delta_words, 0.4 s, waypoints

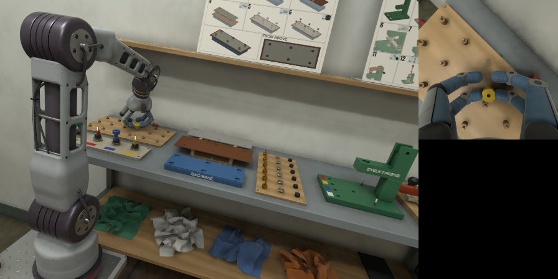R -255 368 988, -19 94 29, 84 0 55, 13, tips 18 -16 129, 18 13 129, -18 18 130, -18 -17 130. Base. Camera 379, 6 36 93, 99 -15 0

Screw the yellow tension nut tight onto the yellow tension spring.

R right 6 up 40 near 28 tipnear 2 ccw 17 tipright 5 close 8t500503498i500495498m500489495r500511495 B500500500
